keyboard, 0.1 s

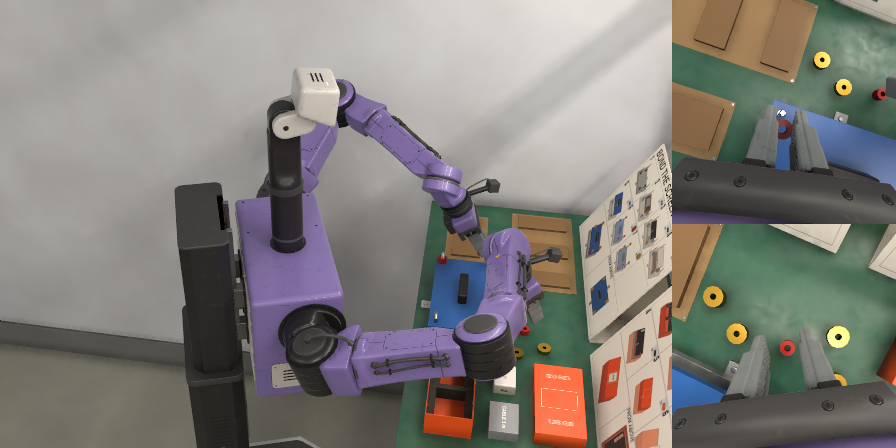R 417 1260 1409, 38 91 17, 42 0 -91, 34. L 337 1220 1578, 52 86 -1, -2 0 -100, 18. Base. Camera 1325, 0 59 81, 100 0 0

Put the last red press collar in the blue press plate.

R> f1 L> x18
